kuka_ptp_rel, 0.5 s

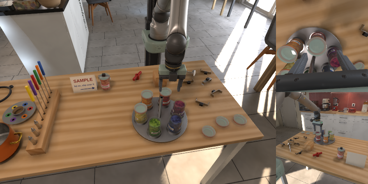R joints 0 41 -15 84 12 54 -8, 632 -103 134, 4 -1 -100, 17 98 0, 74. Torso joints 514. Base. Camera 1168 -326 667, -71 10 -70, 15 99 -2

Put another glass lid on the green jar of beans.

PTP_REL {A1 -5.43, A2 7.52, A3 0.36, A4 -14.67, A5 0.03, A6 -0.07, A7 8.40}
